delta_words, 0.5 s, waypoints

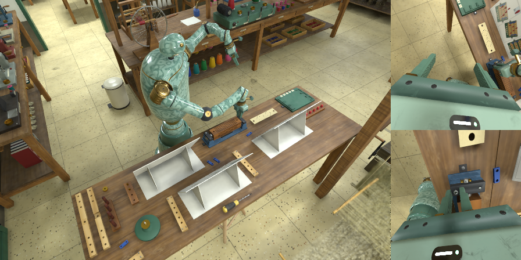R 254 1188 1194, 1 100 0, 56 0 -83, 19. L 256 924 1510, 46 88 -6, -10 -1 -99, 92. Base. Camera 1279, -4 74 67, 100 6 0

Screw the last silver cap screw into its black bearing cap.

R right 1 down 1 cw 29 close 11 L right 0
